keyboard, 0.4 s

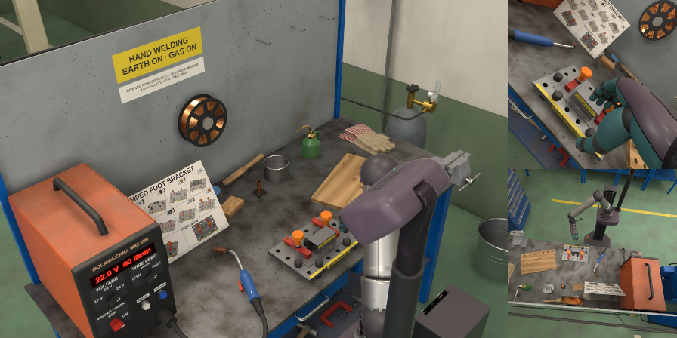R 279 1162 1297, -15 99 7, -88 -17 45, 66, tips 14 7 125, 21 88 126, 4 88 126, -13 88 121, -27 88 109. Base. Camera 1332, -3 57 82, 100 5 0

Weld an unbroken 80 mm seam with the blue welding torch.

esc
